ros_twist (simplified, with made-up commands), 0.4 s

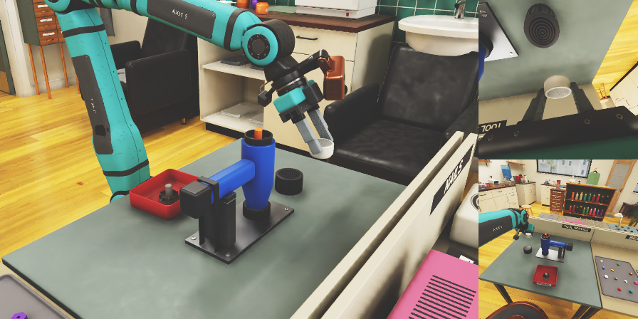R 567 15 123, 56 1 -83, -2 100 0, 48. Camera 870 -783 477, -48 77 -42, 85 53 1

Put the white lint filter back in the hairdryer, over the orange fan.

twist: {linear: {x: -0.068, y: -0.143, z: 0.163}, angular: {x: -0.01, y: 0.00, z: -0.33}}
gripper: {position: 0.042}
